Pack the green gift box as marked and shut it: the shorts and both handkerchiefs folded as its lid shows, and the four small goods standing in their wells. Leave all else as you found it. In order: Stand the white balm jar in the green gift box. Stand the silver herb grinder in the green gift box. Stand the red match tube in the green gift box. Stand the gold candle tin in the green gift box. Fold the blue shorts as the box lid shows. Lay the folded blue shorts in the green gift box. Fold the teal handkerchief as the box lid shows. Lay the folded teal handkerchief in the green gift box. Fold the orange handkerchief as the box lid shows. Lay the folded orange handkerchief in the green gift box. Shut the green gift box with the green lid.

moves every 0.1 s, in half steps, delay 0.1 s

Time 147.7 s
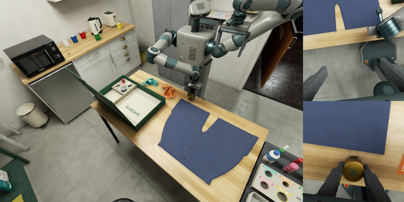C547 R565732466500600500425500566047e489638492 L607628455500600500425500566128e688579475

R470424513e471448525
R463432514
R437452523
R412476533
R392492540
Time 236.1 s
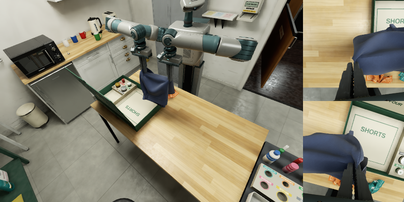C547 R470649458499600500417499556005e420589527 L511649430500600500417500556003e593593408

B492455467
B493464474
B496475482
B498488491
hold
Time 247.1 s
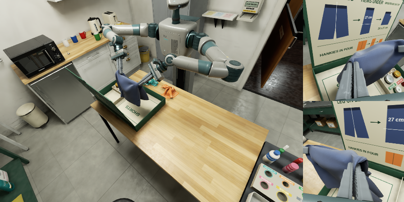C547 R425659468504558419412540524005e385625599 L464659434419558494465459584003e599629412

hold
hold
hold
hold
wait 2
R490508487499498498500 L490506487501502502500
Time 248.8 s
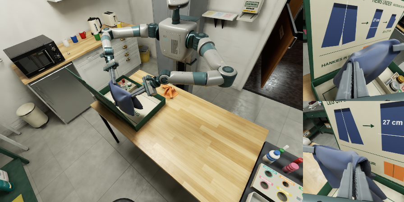C547 R411670452515553417413547514005e384632593 L450671419416553505475453585003e593637411

R479522476 L479520476e473512498
R479522476 L479522476
R479524476500500500500 L479524476
R479522476 L479524476
R481522479 L481522479
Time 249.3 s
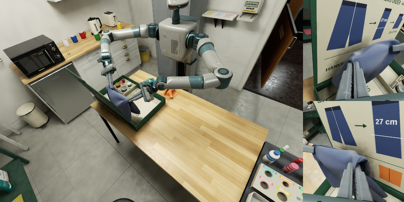C547 R406677445515553417413547514005e385636586 L444677412415553505475453584003e586640411

R491524492 L493524491
R505528506 L505528506
R515532516 L515532516
R519532521 L517532519
R519528521 L517528519
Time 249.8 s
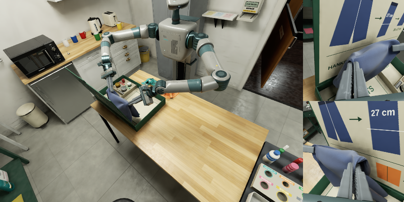C547 R406684446515553416413547514005e385639586 L444684412415553504475453585003e587643411

R519526521 L517526519
R517524519 L517522519
R517522519e501512507 L519522521
R517522519e501512507 L519522521
R519522521e500514510 L519522521
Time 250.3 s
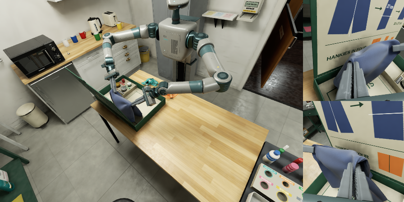C547 R409690450515553417413547514005e385642589 L448690416415553504475453585003e590646411

R521522524e500516513 L521522524
R525520529500500500500 L524522527
R530520532501502502500 L527520532497498500500
R531520534 L529520534
R531522534501502502500 L530520535499498498500
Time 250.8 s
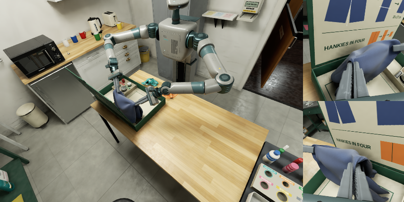C547 R414695456514554417413546515005e385647594 L453695422415553503474454585003e594651412

R527522532501502502500 L530522532499498498500
R528524529503502500500 L526524530499496496500
R526526528504504502500 L525526529499496496500
R524528527504504502500 L524528527499496496500
R524530527504504502500 L524530527499496496500
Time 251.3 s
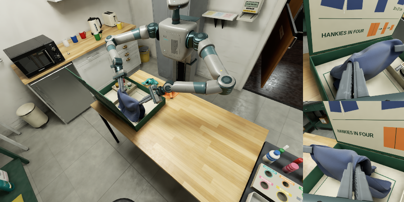C547 R420701462511556418412545519005e386653597 L459701428417556500470455584003e598656414

R522528526506504501500 L524528527499496496500
R524528527506504501500 L522530526499496493500
R524528527506506501500 L522528526499496493500
R524530527507506502500 L524530527499494493500e502514503
R522530526 L524530527
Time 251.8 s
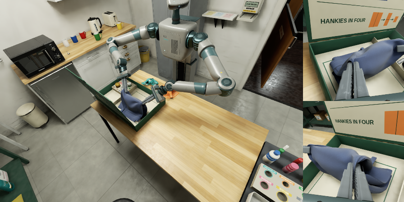C547 R425707467508559420413543523005e386658599 L463708433420559498466457584003e599660415

R521526524504504502500 L524528524499496496500
R516518518 L516520518
R510508510503502500500 L507506509499498498500
hold
hold
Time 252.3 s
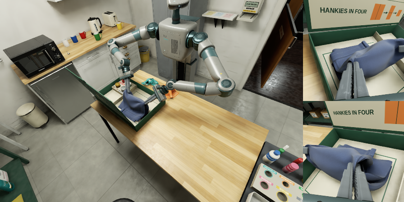C547 R428712471505561421413542527005e387662600 L466712437421561495463458583003e601663416

hold
hold
R509508511503502500500 L511510511501498494500
R516522521507504502500 L519522521501494492500
R524532527511506501500 L524532527500492490500
R525532529511508501500 L525532529499492488500
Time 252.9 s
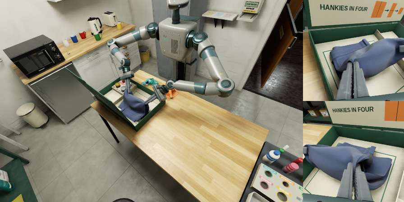C547 R430715473504564423413540529005e388663599 L468715439423564494460459582003e600665416

R525532529511508501500e503512485 L525532529499494488500
R525532529511508501500 L525532529500494487500
R525532529512508503500 L525534529500494487500
R525534529514508502500 L525534529500492487500
R525532529514508502500 L525534529500492487500
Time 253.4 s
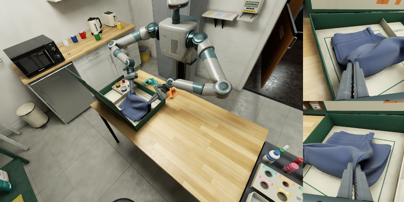C547 R435723479499570429415536538005e389667596 L473723446430571490452464580003e597670417

R525532529513506500500 L525532529499492488500
R526530530511506501500 L525530529500494487500
R526530530513506500500 L525528529500494487500
R525528529514506502500 L525526529502494486500
R525528529516506501500 L523528530502494486500
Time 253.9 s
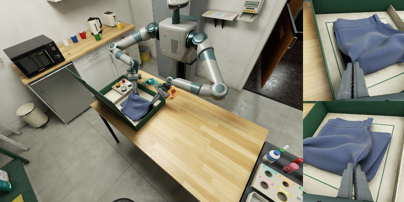C547 R440730485495576435416532544005e390671594 L478730451437576487445468577003e594674418

R523528530516506501500 L526528530502494486500
R524528532514506502500 L526528530500494487500
R526526530514506502500 L526526530499494486500
R525524529514506502500 L524526527500494487500
R516516521 L516516521500496490500e480504497
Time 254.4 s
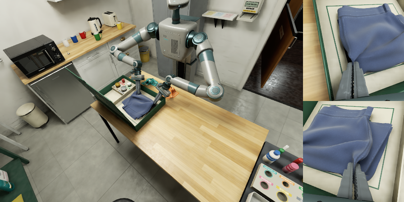C547 R446737491492583445418526552005e392675588 L484737458447583484438474574003e588679420

L509508511501498494500
R504502505503502500500
hold
hold
R500502500508502497500 L502502499505500494500
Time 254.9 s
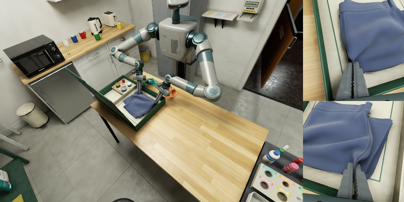C547 R447738493491585448419524554005e392676586 L485738460450585484436476573003e587679419

R498504501514502492500 L502504499510500487500
R497506500520502490500 L499504498512498483500
R498506501520502490510 L502504499514498482510
R495504504518502491508 L505502496512498483500
R492498509517502492511 L509500493511498484513
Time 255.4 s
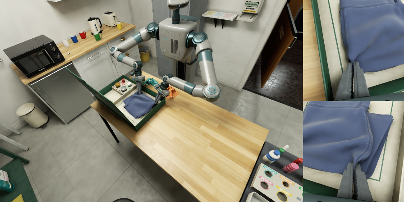C547 R447740493495590457421523557014e392673583 L485739460457590490434477571013e583676418

R489494511517502492500 L513496490508498484500
R489490511517502492506 L513490490508498484505
R486470508521502494500e490456475 L511468489508498481500
R484446505525502496504 L506446485507498477505
R483428501526502498500 L505428484506498472500
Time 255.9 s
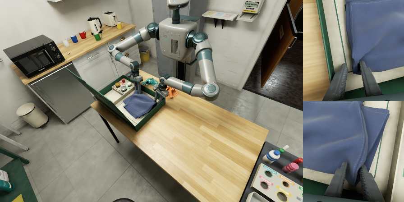C547 R444737495500596471424519562035e390665578 L488737457471596496429481568036e579668415

R483420501526502498531 L502420483505498474531
R480406500524502499500 L498406484504498476500
R479392499520502500532 L493392485503498480532
R480382497517500502500 L487382490502498483500
R479380496517500502532 L485380491501500484532
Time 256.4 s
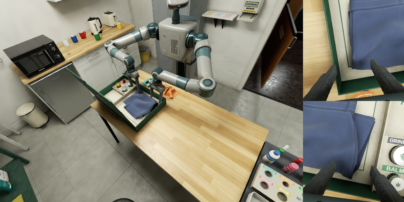C547 R439716494501599489425508565097e388649570 L487717453489599500426492566097e568652413

R479378496517500502500 L484378489499500483500
R479386496516500501500 L485386491501500484500
R488420497 L491420495
L497462500501500494500
R501490502 L501490502
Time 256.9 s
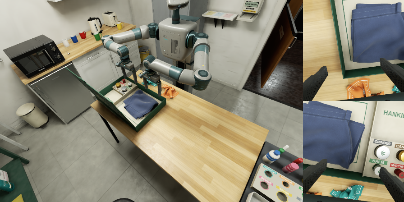C547 R435693493500600499425501566128e389636565 L483693451499600500425499566128e559639413

hold
hold
R498496517e499490508 L472522496
R496492531e493490523 L443546491e456522511
R495490542 L422564487
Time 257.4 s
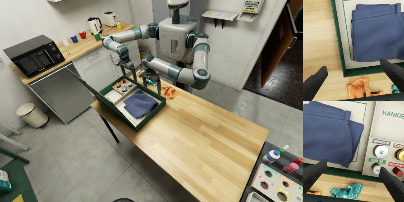C547 R434693495500600500425500566128e389634567 L481695450500600500425500566128e555641414

R494490545 L416566486
R494490545 L418568485
R494488545 L419568487
R496488544 L421568486
R496490544 L418566485
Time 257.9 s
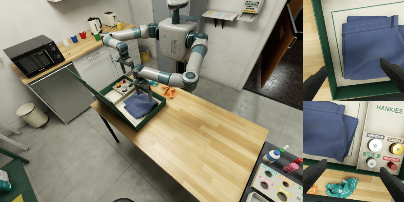C547 R433691503500600499425501566128e387634574 L464709447501600501425500566128e543647418

R496490544 L418568485
R496490544 L419568484
R499492541 L428570485
R504496538 L437572483
R507498535 L444574483
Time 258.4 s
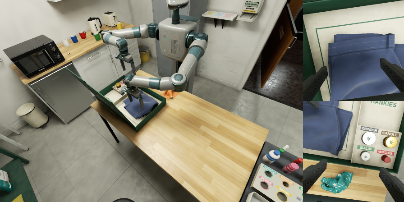C547 R431689513500600499425501566128e385633583 L445725444501600501425500566128e528654427

R507498532 L449572484
R504498522 L466554489
L484536495
L496524498
L502522499
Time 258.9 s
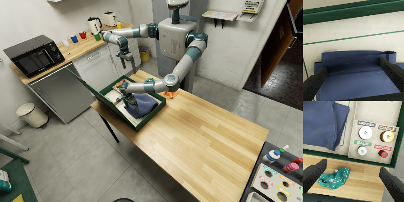C547 R432689519500600499425501566128e385633589 L435739441501600501425500566128e520661434

L504522499
L503520500
L503514500
R503498500
hold
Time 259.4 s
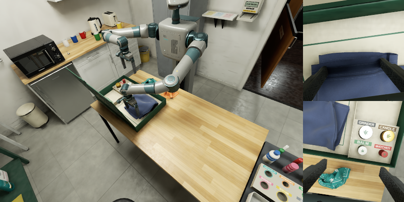C547 R432689519500600499425500566128e385633588 L435742441500600501425499566128e520663435

hold
hold
hold
R503498498
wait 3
L501510494
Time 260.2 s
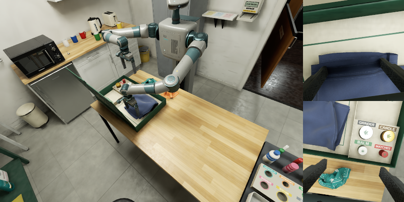C547 R432689519500600499425500566128e385633588 L435742441500600501425499566128e520663435

L497510490
L493510485
L493508485
L494506482
L492506483498500501500
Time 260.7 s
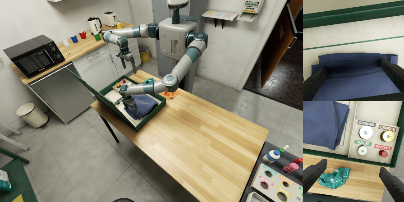C547 R432689519500600499425500566128e385633588 L433743438501600501425500566128e517663436

L491506482
L492504483
L496504488
hold
hold
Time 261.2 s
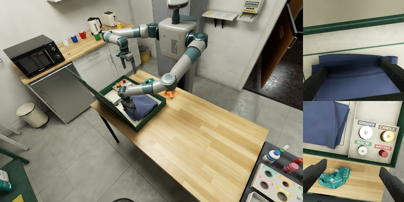C547 R432689519500600499425500566128e385633588 L431743436501600500425501566128e515663438

hold
R518516524 L503466500
R534536547 L509430505
R543548555 L530408522
R544546547e500522513 L554408544
R547542537 L570416557
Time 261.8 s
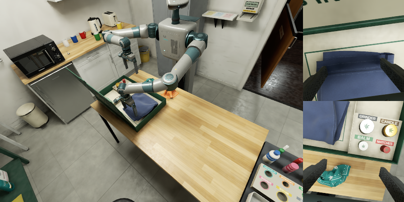C547 R437695526500600499425500566128e384637592 L434732438500600499425500566128e521656432

R544544531 L575418561
R543544530502500499500 L575420561
R535540526 L570424557
R523524517 L549448540
L526474520
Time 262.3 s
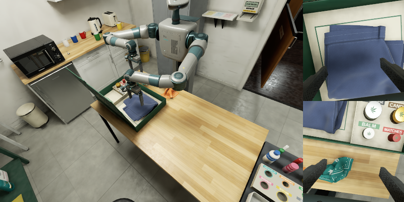C547 R445705532500600500425500566128e385642591 L448716450499600499425500566128e530650425

hold
L504498502
hold
hold
hold
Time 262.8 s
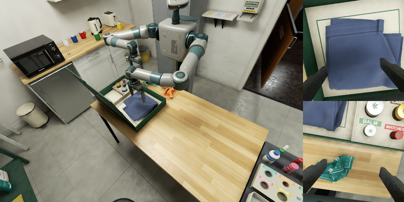C547 R446706533500600500425500566128e385643591 L451713452500600500425500566128e532648424

R504498502
L504498499
hold
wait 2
B499500500
B492498500
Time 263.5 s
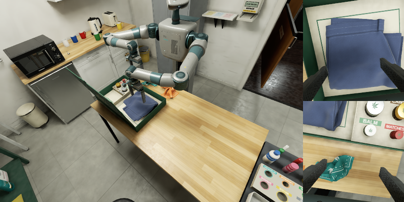C547 R446706533500600500425500566128e385643591 L451713452500600500425500566128e532648424

B478495500
B464492500
B453489499
B447488499
R501498502500500500500 B447488499
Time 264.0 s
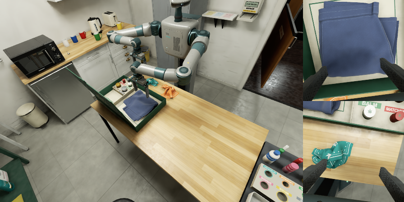C547 R455706549500600500425500566128e391643604 L460712468500600500425500566128e539648437

B453489499
B463492500
R499502493 B476495500
hold
hold
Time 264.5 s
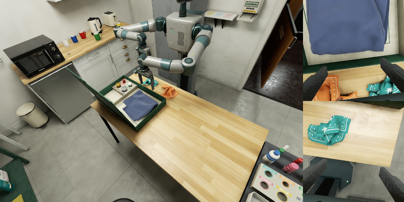C547 R465706568500600500425500566128e403643625 L470712487500600500425500566128e549649457

hold
hold
L506492508
hold
hold
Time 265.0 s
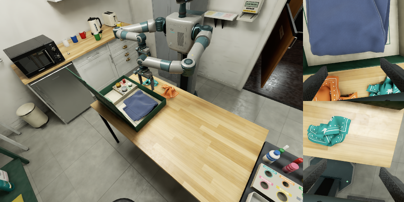C547 R464706567500600500425500566128e403643625 L469712486500600500425500566128e549648457

hold
R500500497 L505500504
R494506492 L523498530
R486512485 L544498560
R481516479 L556498578
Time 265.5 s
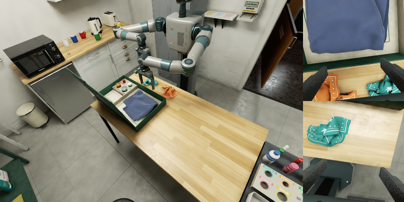C547 R463707566501600500425500566128e403643625 L471713489500600500425500566128e550649457

R479518476 L560498585
R479520476 L560500585
R478520474 L560500585
R479520476 L560500585
R479518476 L560498588
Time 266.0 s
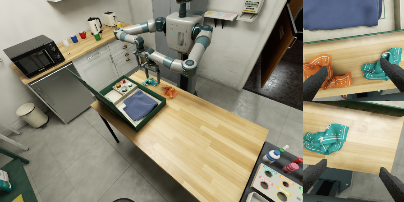C547 R458711561501600501425500566128e403646625 L484713508499600499425500566128e552650457

R479518476 L560498588
R480518477 L558498582
R486512485 L540500555
L521500527
R500498497500500503500
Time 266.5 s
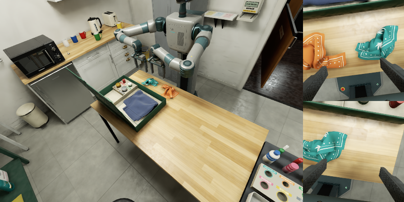C547 R453715556501600500425500566128e403649624 L495713524499600499425500566128e548653459

hold
hold
R499516493491500489471 L501522504500500500472
R497532482483500481460 L499548506500500500460
R493544478478500474460 L499566508500500500462
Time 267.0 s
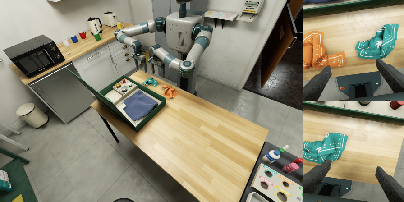C547 R453718555505600496425507566088e403651629 L495717525500600500425500566088e548655459

R492544476475500474460 L496568508500500500460
R492544476474500472470 L498568507500500500472
R492542476475500474500 L499566506
R494528482482500483500 L500556503
R498512491491500492500 L501548502
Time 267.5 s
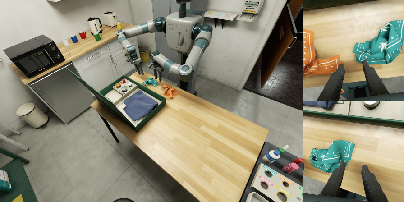C547 R451727550524595480429531563040e405657642 L494731526501600500425501566044e548664461

L502542499
L504540499
L503538500
L501538502
L501530502
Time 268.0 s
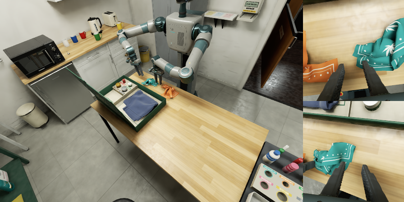C547 R451728549526594478429534562040e406658644 L494742526501600500425500566044e550671463

L503520500
L503514500
L503512500
L503508500
hold
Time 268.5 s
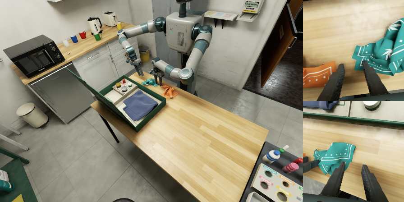C547 R451728549526594478429534562040e406658644 L494745526500600500425500566044e550673463

hold
hold
L499504506502500503486
L496504511505500506474
L493504513506500508500
L493504511506500505491
